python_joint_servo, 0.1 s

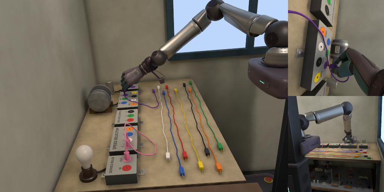R joints 61 76 51 81 5 -7 -127, 695 -280 83, 52 -52 -68, 72 69 2, 2, tips 16 34 125, 16 57 127, 7 45 63, -10 43 56, -22 42 51. Torso joints 716. Base. Camera 600 985 580, 0 -92 -40, -100 3 -8
arm.servo_j([1.059, 1.333, 0.887, 1.409, 0.094, -0.115, -2.225])
arm.gripper.move(0.002)
arm.move_thumb(0.016, 0.034, 0.125)
arm.move_index(0.016, 0.057, 0.127)
arm.move_middle(0.007, 0.045, 0.063)
arm.move_ring(-0.010, 0.043, 0.056)
arm.move_little(-0.022, 0.042, 0.051)
torso.move(0.716)
base.move(0.000, 0.000, 0.000)

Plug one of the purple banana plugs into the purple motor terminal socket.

arm.servo_j([1.061, 1.344, 0.890, 1.406, 0.087, -0.119, -2.228])
arm.gripper.move(0.000)
arm.move_thumb(0.017, 0.051, 0.120)
arm.move_index(0.019, 0.040, 0.120)
arm.move_ring(-0.011, 0.043, 0.056)
arm.move_little(-0.022, 0.042, 0.050)
